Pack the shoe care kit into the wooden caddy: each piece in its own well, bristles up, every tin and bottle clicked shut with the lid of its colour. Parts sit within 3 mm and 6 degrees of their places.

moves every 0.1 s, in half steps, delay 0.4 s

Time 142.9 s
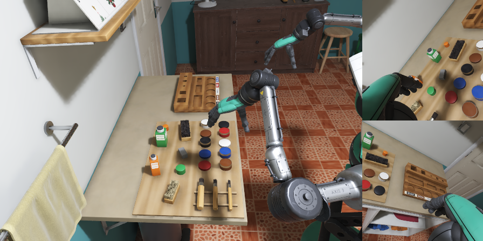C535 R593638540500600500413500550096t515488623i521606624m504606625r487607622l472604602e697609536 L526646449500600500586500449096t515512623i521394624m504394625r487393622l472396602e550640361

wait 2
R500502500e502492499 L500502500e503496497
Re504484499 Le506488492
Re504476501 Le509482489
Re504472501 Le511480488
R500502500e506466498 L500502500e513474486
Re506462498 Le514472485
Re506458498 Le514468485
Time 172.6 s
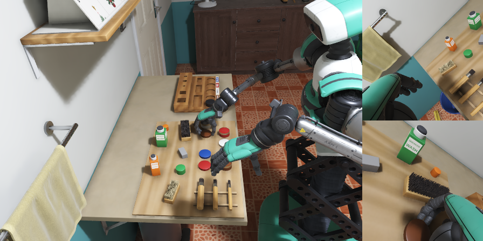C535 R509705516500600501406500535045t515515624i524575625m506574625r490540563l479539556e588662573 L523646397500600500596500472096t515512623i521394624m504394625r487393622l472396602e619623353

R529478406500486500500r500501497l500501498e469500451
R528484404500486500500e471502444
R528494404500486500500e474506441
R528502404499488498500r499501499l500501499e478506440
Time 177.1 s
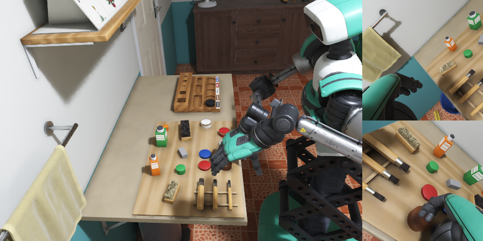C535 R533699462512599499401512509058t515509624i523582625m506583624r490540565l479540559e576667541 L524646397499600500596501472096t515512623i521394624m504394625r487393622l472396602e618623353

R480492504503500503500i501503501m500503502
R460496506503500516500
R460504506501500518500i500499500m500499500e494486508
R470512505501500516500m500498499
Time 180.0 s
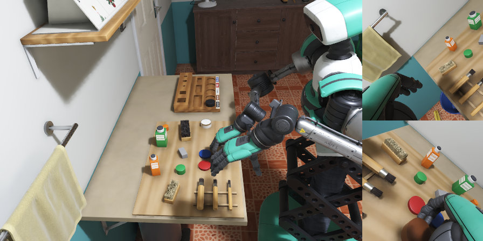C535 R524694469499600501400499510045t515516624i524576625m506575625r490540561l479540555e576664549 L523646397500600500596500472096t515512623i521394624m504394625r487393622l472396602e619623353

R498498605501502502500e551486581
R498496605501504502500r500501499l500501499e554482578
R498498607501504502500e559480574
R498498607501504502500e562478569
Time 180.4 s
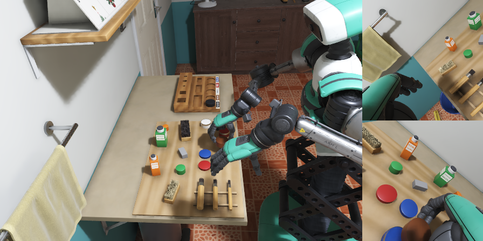C535 R524693491497600501401497512045t515516624i524576625m506575625r490541558l479540552e584662568 L523646397500600500596500472096t515512623i521394624m504394625r487393622l472396602e619623353

R498498607t500516497r500501499l500501499e564474562
R498496605501502502500e566470555
R498496605502504501500e565466552
R498496605501504502500
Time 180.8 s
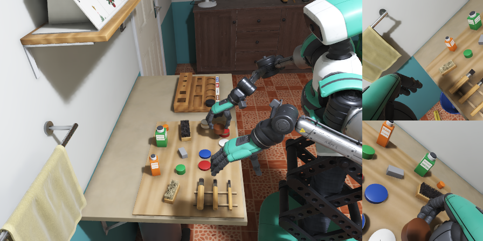C535 R523692514496600501401496514045t515516624i524576625m506575625r490542557l478541551e597658584 L523646397500600500596500472096t515512623i521394624m504394625r487393622l472396602e619623353

R498498605501504504500
R498498607
R498498607501502502500
R498496605501504502500
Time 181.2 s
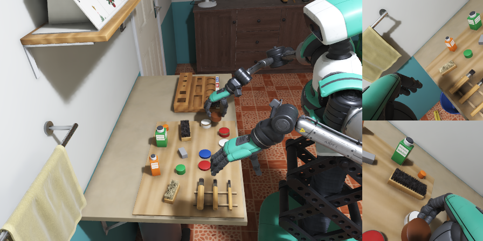C535 R523692536495600502402495517045t514516624i524576625m506575625r490542556l478542551e611651595 L523646397500600500596501473096t515512623i521394624m504394625r487393622l472396602e619623353

R498496605501504502500
R498496605501504504500
R498498607
R497500603501502502500
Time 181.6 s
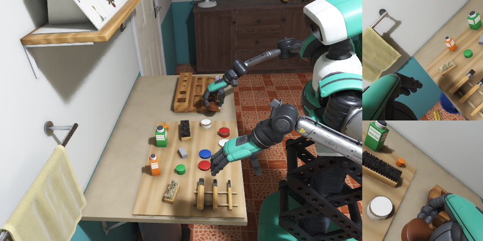C535 R522692559493600502402493518045t514516624i524576625m506575625r490542556l478542551e623644601 L523646397500600500596500472096t515512623i521394624m504394625r487393622l472396602e619623353

R497504597501504502500
R499516573
R501532537
R501532510
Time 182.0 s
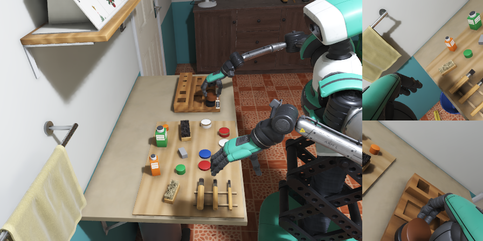C535 R521691582491600503403491521045t514516624i524576625m506575625r490542556l478542551e631638603 L523646397500600500596500472096t515512623i521394624m504394625r487393622l472396602e619623353

R500518500
R500502500501500502500e498494501
hold
R500498500
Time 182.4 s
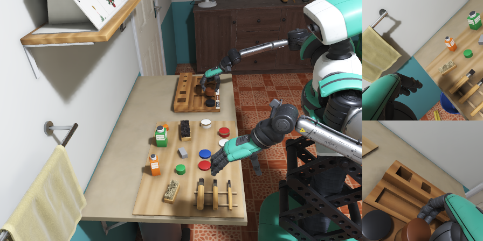C535 R521696594491600503403491522045t514516624i524576625m506575625r490542556l478542551e633638604 L523646397500600500596500472096t515512623i521394624m504394625r487393622l472396602e619623353

hold
R500504500
R499512498
R501516498
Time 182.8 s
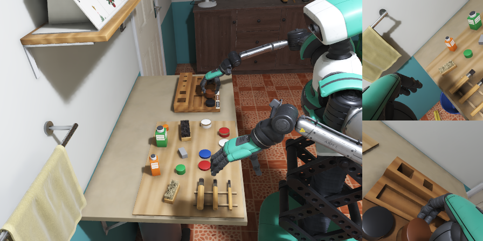C535 R521697594490599503403490522045t514516624i524576625m506575625r490542556l478542551e633638604 L523646397500600500596500472096t515512623i521394624m504394625r487393622l472396602e619623353

R504512499
R506508500t502516498r500501500
R506504498
R504504499499500496500
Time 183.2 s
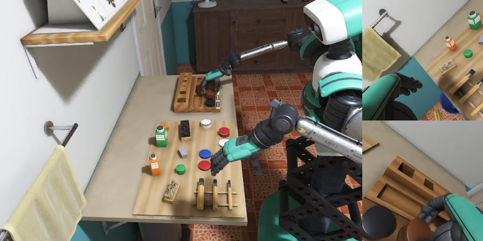C535 R521699594490599503403490522045t514516624i524576625m506575625r490542556l478542551e632638603 L523646397500600500596500472096t515512623i521394624m504394625r487393622l472396602e619623353

R498506501497500488500
R494506502498500486500
R494506500499500488500
R494504500498500492500
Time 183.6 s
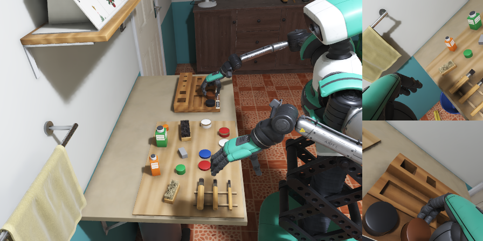C535 R522701594490599503403490522045t515516624i524576625m506575625r490543556l478542551e633638603 L523646397500600500596500472096t515512623i521394624m504394625r487393622l472396602e619623353

hold
hold
hold
R500502500t500512498i499494499m500494499
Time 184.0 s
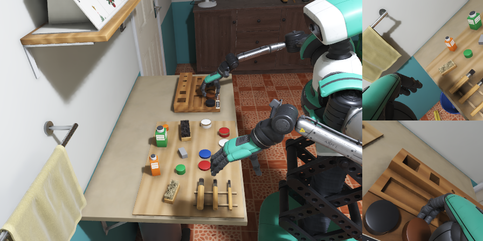C535 R521702594499600501402499522045t515516625i524577625m506575625r490543556l478542551e629640603 L523646397500600500596500472096t515512623i521394624m504394625r487393622l472396602e619623353

R501504502t500504500i500498500m500498500
Rt500499500i500501500m500501500
Rt500499500i500502500m500501500
Rt500499500i500502500m500502500
Rt500498500i500503500m500503500
R500498500t500495500i500505500m500507500r500499501l500499501
R499492498t500493500i500508500m500508500r500500503
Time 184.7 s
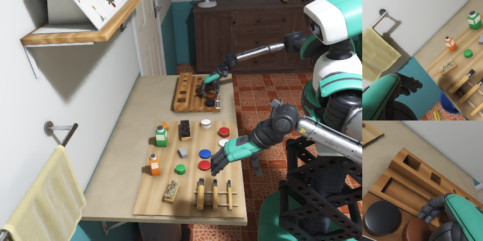C535 R521703594500600501402500522048t515514625i524578626m506577626r490543556l478542551e628640603 L523646397500600500596500473096t515512623i521394624m504394625r487393622l472396602e619623353

R500474494t500496500i500505500r500498506l501498505
R502458485r500499504
R503460453500498500500r500497504l501498504
R505472419499496498500r500498504l500499504
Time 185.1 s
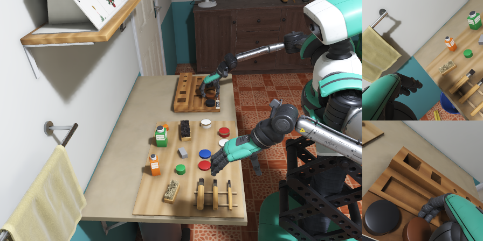C535 R521702594500600501402500522058t515510625i524583626m506583626r490542557l478541551e628640603 L523646397500600500596500472096t515512623i521394624m504394625r487393622l472396602e619623353

R508482400499496498500l500500504
R508486393500496500500
R508490391500496500500r500501501e469514493
R508492391500496500500r500501501
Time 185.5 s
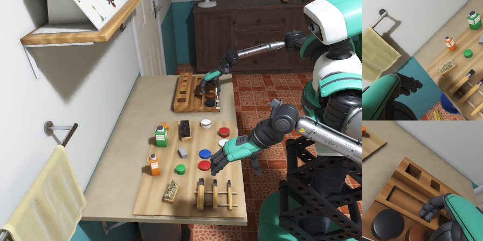C535 R522695582500600500402500520062t515508625i524585626m506586626r490539564l479539557e628639603 L523646397500600500596500473096t515512623i521394624m504394625r487393622l472396602e619623353

R508492391499496498500
R508496391499494498500
R508502391
R508506391500496500500
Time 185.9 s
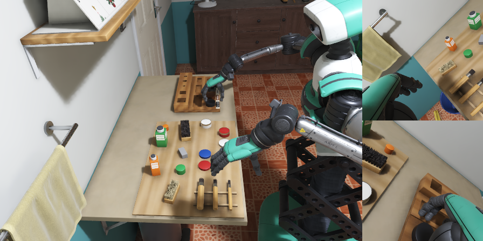C535 R523693562500600501402499518062t515508625i524585626m506586626r490540565l479539559e622643601 L523646397500600500596500472096t515512623i521394624m504394625r487393622l472396602e619623353

R508510391500496500500e439532464
R508512391500494500500
R508516391
R508520393498496499500
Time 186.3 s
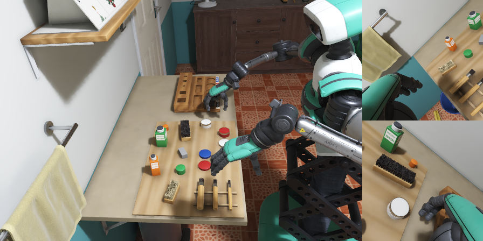C535 R525693536500600501401500515062t515508625i524585626m506586626r490540566l479539560e611650595 L523646397500600500596500472096t515512623i521394624m504394625r487393622l472396602e619623353

R507520398498496501500
R508518406500496500500e451524441
R505514424500496500500
R503508445
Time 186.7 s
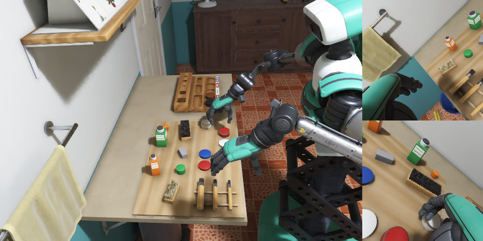C535 R527696515500600500401500512062t515508625i524585626m506586626r490540566l479539560e598658585 L523646397500600500596500473096t515512623i521394624m504394625r487393622l472396602e618623353

R502504472
R502502491
hold
hold
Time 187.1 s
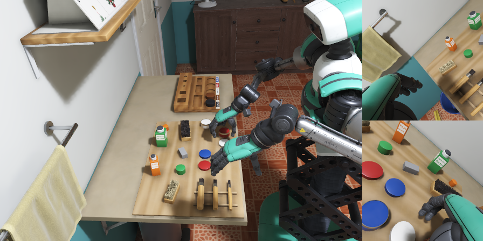C535 R528699499500600501400500509062t515508625i524585626m506586626r490540566l479539560e589662574 L523646397500600500596500472096t515512623i521394624m504394625r487393622l472396602e619623353

R501514502t500499500i500501500
R501530502500498500500
R501538502
R501534502
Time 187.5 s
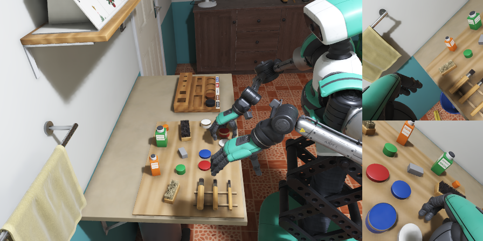C535 R528699498500600500400500509062t515508625i524585626m506586626r490540566l479539560e589663573 L523646397500600500596500472096t515512623i521394624m504394625r487393622l472396602e619623353

R500522500
hold
R502504499m500501500
Rm500502500
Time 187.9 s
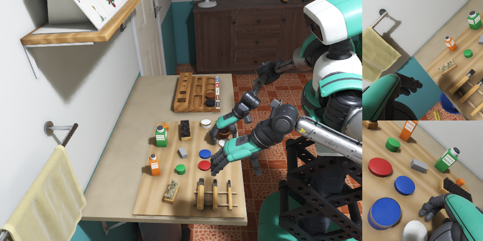C535 R528707498500600501400500508063t515507625i524586626m506585625r490540566l479539560e591665573 L523646397500600500596500472096t515512623i521394624m504394625r487393622l472396602e619623353

Rt500502500i500498500m500498500
Rt500504500i500496500m500495501
hold
Rt500504500i500495500m500495500
Rt500504500i500495500m500495500
Rt500504500i500495500m500495500
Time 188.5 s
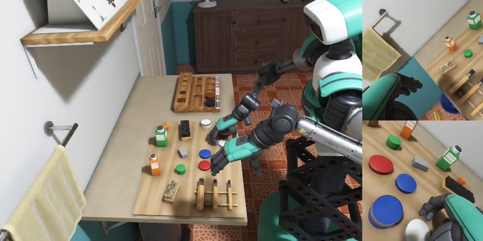C535 R528707498500600500400500508062t515508625i524585626m506585625r490540566l479539560e591665573 L523646397500600500596500472096t515512623i521394624m504394625r487393622l472396602e619623353

Rt500504500i500495500m500495500
Rt500504500i500495500m500495500
Rt500505500i500495500m500495500
Rt501500500i500499500m500495500
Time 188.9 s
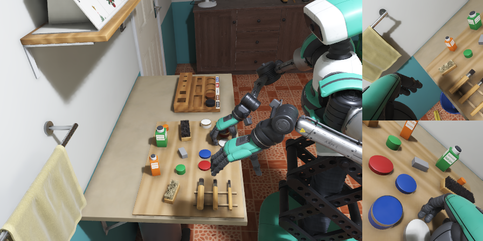C535 R528707498499600500400499508053t515511625i524579626m506580625r490540566l479539560e591665573 L523646397500600500596500472096t515512623i521394624m504394625r487393622l472396602e619623353

Rm500495500
Rm500498500
Rt500507499i500496499
Rt501513499i499494499m500496499r500500497l500500497
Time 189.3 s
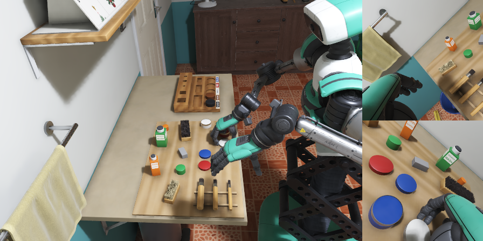C535 R528707498500600500400500508048t515512625i524575626m506576625r490540566l479539560e591665573 L523646397500600500596500472096t515512623i521394624m504394625r487393622l472396602e619623353

R502500501t501518498i499492499m500494498l501500497
R501482502i499492499m500493498
R497460505i499490499m500492498r500500497l501501498
R486448525i499490498l500500498e493474519
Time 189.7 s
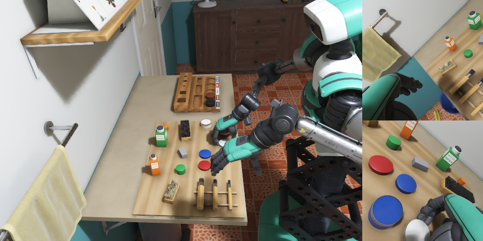C535 R528707498499600500400499508047t515513624i524574625m506575625r490540565l479539559e591665573 L523646397500600500596500472096t515512623i521394624m504394625r487393622l472396602e619623353

R477452549r500500497l500500498e501466533
R467468570r500500497l500500498
R458484585
R454494593t500517498r499501497l500501498
